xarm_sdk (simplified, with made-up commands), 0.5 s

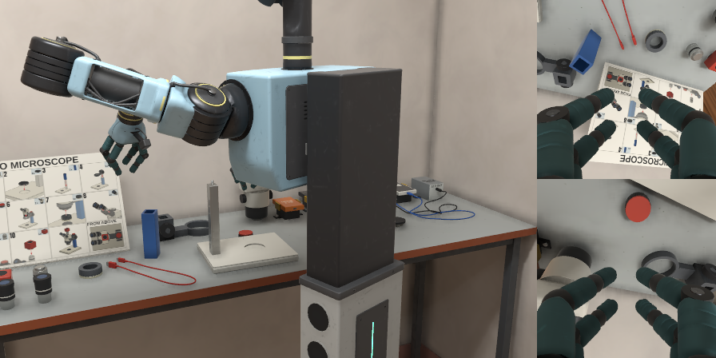R 469 -199 170, 42 0 -91, 1 100 0, 18, tips 19 -17 132, 19 17 131, -19 17 131, -19 -17 131. L 471 200 288, 42 0 -91, 1 100 0, 22, tips 19 19 131, 19 -20 131, -19 -19 131, -19 19 131. Base. Camera -799 861 607, 72 -65 -25, -68 -74 -1
right.set_servo_cartesian([469.2, -199.2, 170.1, 179.8, 24.9, 179.5])
right.set_gripper_position(135)
right.move_thumb(18.7, -17.0, 131.5)
right.move_index(18.6, 16.9, 131.1)
right.move_middle(-18.6, 17.2, 130.9)
right.move_ring(-18.6, -17.1, 131.1)
left.set_servo_cartesian([470.8, 200.0, 288.0, 179.8, 25.0, 179.6])
left.set_gripper_position(170)
left.move_thumb(18.7, 19.1, 131.1)
left.move_index(18.6, -19.5, 131.2)
left.move_middle(-18.6, -18.9, 131.3)
left.move_ring(-18.6, 18.9, 131.0)
base.move(0.0, 0.0, 0.0)

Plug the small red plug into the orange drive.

right.set_servo_cartesian([469.3, -199.4, 170.0, 179.8, 24.9, 179.5])
right.set_gripper_position(134)
right.move_index(18.6, 17.0, 131.0)
right.move_middle(-18.6, 17.1, 130.9)
right.move_ring(-18.6, -17.9, 131.0)
left.set_servo_cartesian([504.7, 195.5, 208.3, 180.1, 17.7, 187.6])
left.set_gripper_position(342)
left.move_thumb(18.7, 31.1, 131.1)
left.move_index(18.6, -30.5, 131.2)
left.move_middle(-18.6, -30.9, 131.3)
left.move_ring(-18.6, 30.9, 131.0)
